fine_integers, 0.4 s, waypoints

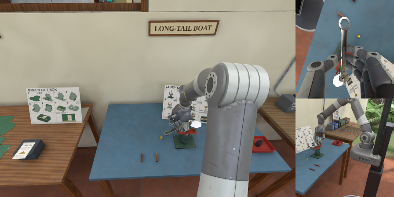R 604 -60 231, 5 3 -100, 89 45 6, 12, tips 0 -21 176, 30 13 176, 0 14 177, -30 15 178. Base. Camera 24 153 929, 78 -2 -63, -3 -100 0
60364,-5966,23116,16307,26508,870,1181,0,-2139,17620,3034,1288,17647,0,1372,17718,-3034,1477,17774,0,0,0

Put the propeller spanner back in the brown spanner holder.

59627,-6252,23187,14904,27202,959,0,0,555,16436,3034,505,17337,0,420,17326,-3034,97,17197,10,-1,5
